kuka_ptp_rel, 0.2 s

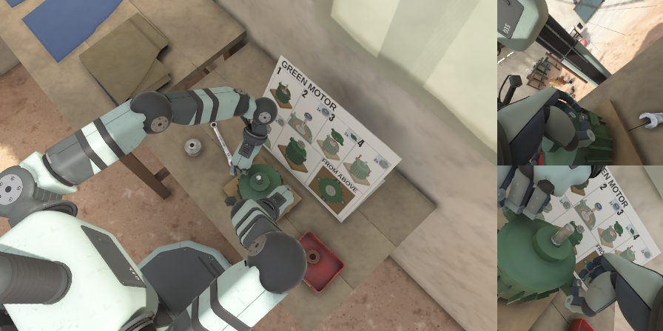R joints 116 6 34 114 35 34 3, 491 -79 118, 4 0 -100, 99 10 4, 11, tips 14 23 90, 15 56 91, 6 36 62, -8 34 56. L joints 96 -4 15 47 -33 -86 -121, 486 69 121, -7 -1 -100, 96 28 -7, 10, tips 14 -23 91, 15 -55 91, 6 -36 62, -8 -34 55. Torso joints 768. Base. Camera 317 -271 1136, 17 30 -94, 75 -66 -8

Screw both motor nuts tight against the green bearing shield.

R: PTP_REL {A1 1.06, A2 6.25, A3 -6.67, A4 -0.80, A5 -21.84, A6 -6.32, A7 -30.69}
R: GRIP(11.2)
L: PTP_REL {A1 5.10, A2 6.59, A3 1.75, A4 13.07, A5 3.38, A6 16.43, A7 11.30}
L: GRIP(10.0)
